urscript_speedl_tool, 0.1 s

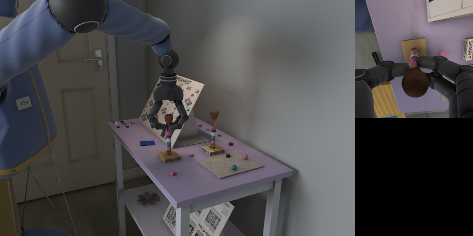R -32 387 1083, 0 100 0, 97 0 25, 9, tips 0 -19 159, 15 13 160, -15 12 160. Base. Camera 508, 0 30 95, 100 0 0

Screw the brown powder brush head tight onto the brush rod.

speedl(in_tool([-0.005, 0.005, 0.002, 0.01, -0.01, -1.72]), a=5)
rq_move(233)
set_thumb([0.000, 0.000, 0.000])
set_index([0.000, 0.000, 0.000])
set_middle([0.000, 0.010, 0.000])
set_base([0.000, 0.000, 0.00])
